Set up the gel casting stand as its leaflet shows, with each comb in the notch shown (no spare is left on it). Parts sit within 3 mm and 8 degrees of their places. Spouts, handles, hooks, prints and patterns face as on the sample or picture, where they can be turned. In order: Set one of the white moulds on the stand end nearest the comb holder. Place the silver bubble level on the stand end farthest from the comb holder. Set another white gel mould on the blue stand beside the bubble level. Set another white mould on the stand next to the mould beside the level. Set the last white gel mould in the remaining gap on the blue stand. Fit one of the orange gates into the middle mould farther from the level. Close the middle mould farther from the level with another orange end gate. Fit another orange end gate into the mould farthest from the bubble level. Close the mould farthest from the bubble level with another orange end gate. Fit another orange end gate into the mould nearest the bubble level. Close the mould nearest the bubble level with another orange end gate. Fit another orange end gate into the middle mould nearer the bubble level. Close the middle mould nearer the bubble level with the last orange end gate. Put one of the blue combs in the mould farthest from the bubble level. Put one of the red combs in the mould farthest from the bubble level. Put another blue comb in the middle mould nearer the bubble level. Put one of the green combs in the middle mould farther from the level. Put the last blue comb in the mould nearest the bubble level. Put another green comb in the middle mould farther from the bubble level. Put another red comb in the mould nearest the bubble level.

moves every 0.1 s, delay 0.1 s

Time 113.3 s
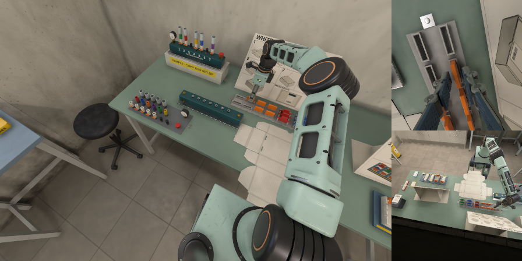C559 R583663405500600500549500587017e580566322

hold
hold
hold
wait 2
R500488500
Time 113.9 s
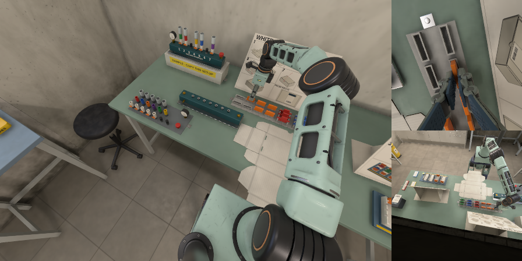C559 R583663405500600500549500587007e580566322

R501475498
R507465490
R514463479
R522474466500501501500
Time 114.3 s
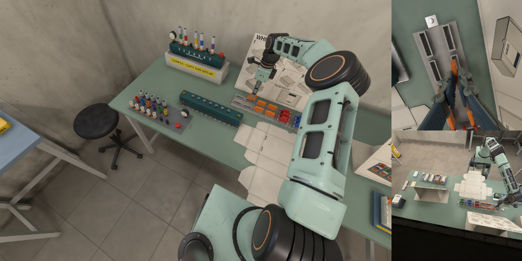C559 R585652402501600501549499587007e583554316

R528489458
R531498455
R531499453
R529499454e520480467
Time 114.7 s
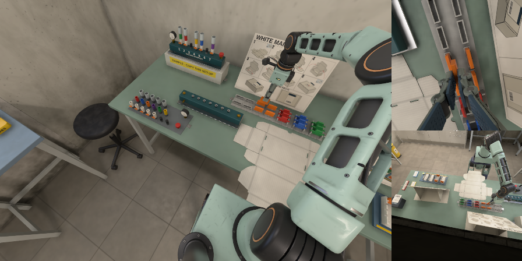C559 R595647386500600501550499587007e591543305

R530500454499501500500e519482466
R530500454
R530500455
R530500455
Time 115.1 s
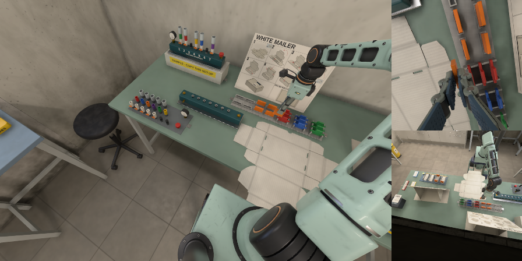C559 R609647364500600501551499586007e600532286

R530500455
R529500455
R530499454499501501500
R530499454
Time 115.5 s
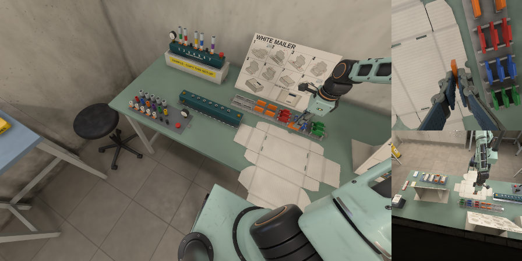C559 R621647346500600501551499586007e603528276

R530500454
R530500455
R530500455e507497468
R530500454
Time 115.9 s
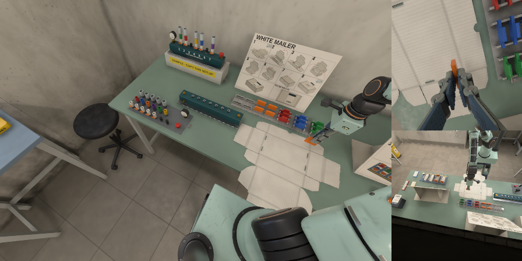C559 R634647326500600500551500586007e605525262

R530500454
R530500455
R530500455
R530500455500501500500
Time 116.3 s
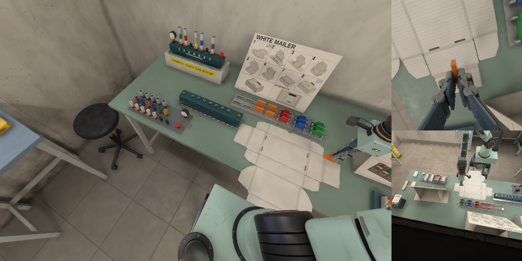C559 R647647306500600500551500586007e608524249

R531500454
R531500454
R530501455
R529501456
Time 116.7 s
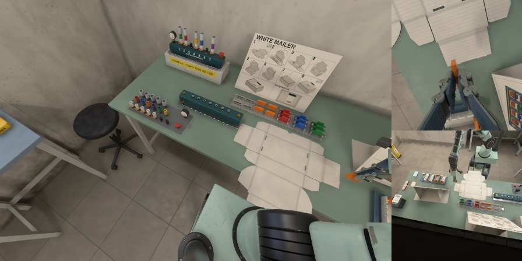C559 R662647283499600500552500585007e610526235

R530500454
R530500455
R530501455e506514476
R529503457500501499500
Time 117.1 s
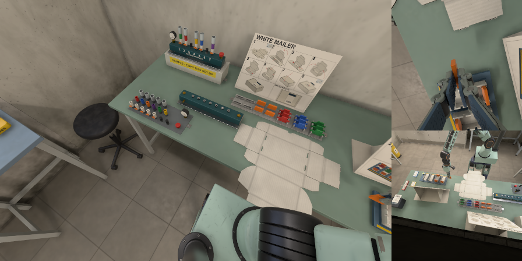C559 R674647266499600500552500585007e611529227

R528507458
R520514470
R510519484
R504513495
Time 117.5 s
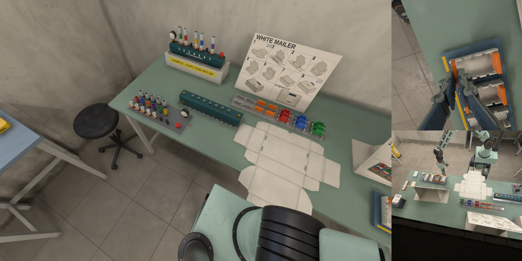C559 R685650249500600501553500585007e615537219

hold
hold
hold
R501504500
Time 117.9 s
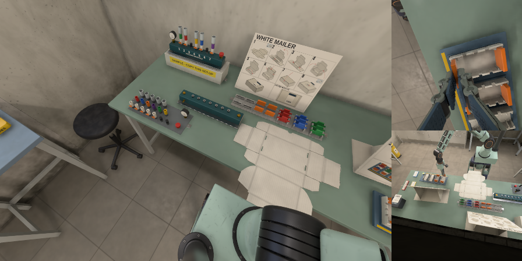C559 R686653247500600500553500585007e616538219

R501508500
R501510500
R500509500
R499511500
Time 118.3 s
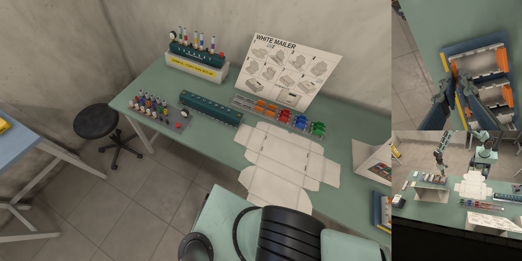C559 R686655247500600500553500585007e617540219

R499512500
R499512501
R499512501
R499509500
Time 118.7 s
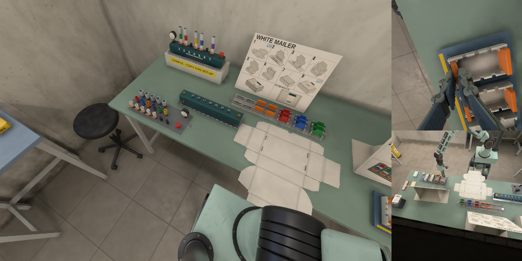C559 R687659247501600500553500585007e618542219

hold
hold
R499504500
R500502500500500501510
R500502500500500501509
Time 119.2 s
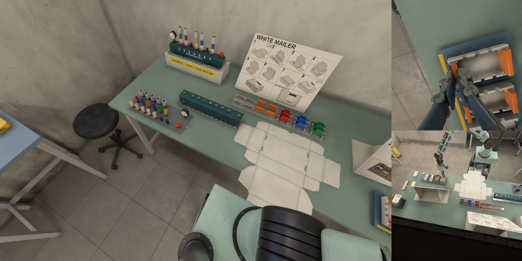C559 R687659247501600500553500585007e618542219

hold
R499500501
R499497501
R500488500
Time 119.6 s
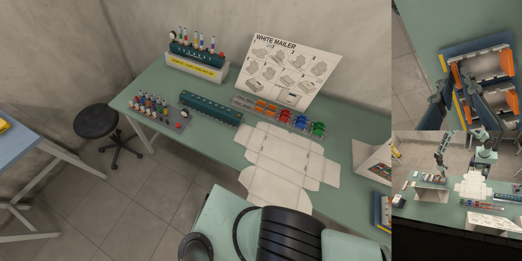C559 R686660247500600500553500585016e618542219

R499478501500500500508
R494472510
R487472522
R480481535
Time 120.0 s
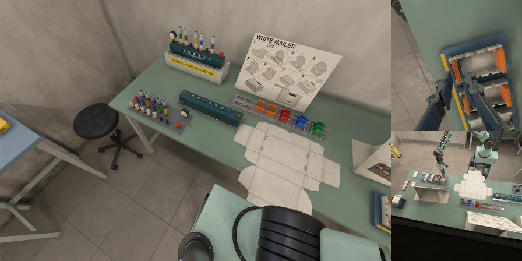C559 R685652249500600500553500585023e615537220

R474493543
R471500547500499501500e496489518
R471500547
R472500546
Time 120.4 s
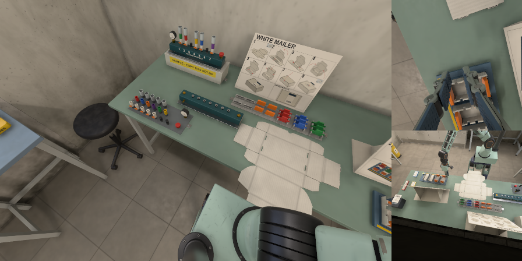C559 R675647266500600500552500585024e612530227

R471500547
R472500546
R472500546
R472500546
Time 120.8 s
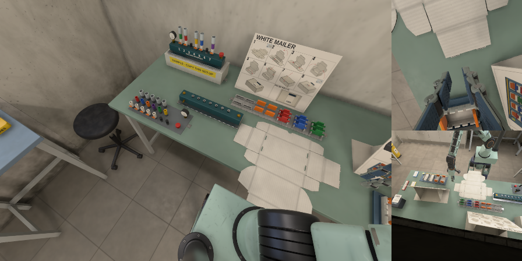C559 R662647287500600500552500585024e610527238

R472499547
R472500546500499500500
R472500546
R472500546
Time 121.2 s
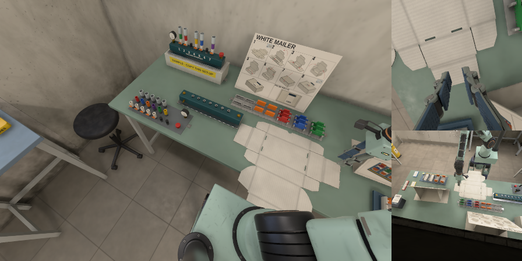C559 R648647310500600499551500586024e608525254

R472500546e498505526
R471500547e498507527
R473500546
R472500548
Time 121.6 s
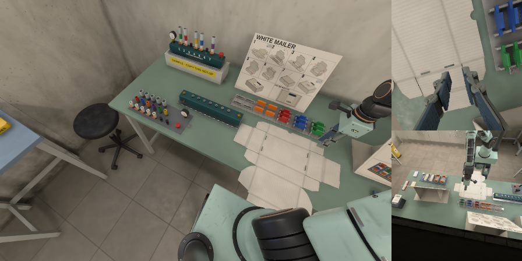C559 R637647328500600500551500586024e607527263

R472500546
R472500546501499500500
R472501546
R472500547
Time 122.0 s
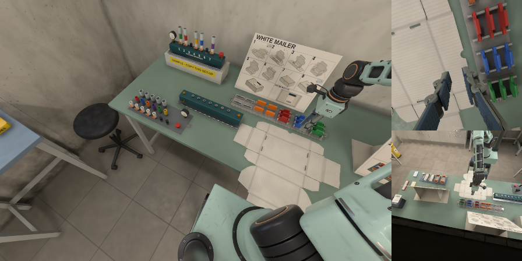C559 R624647351500600500551500586024e604532281

R472500547500500499500
R471500548
R472501547
R472500547501499500500
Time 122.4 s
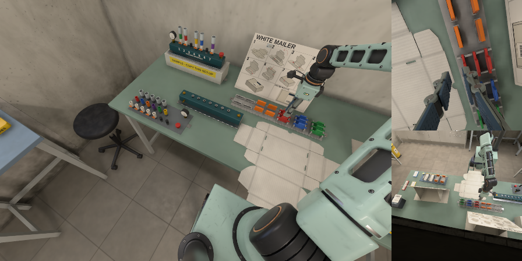C559 R611647372500600499551500586024e598540296

R472501546
R473507544
R476514541
R484520527
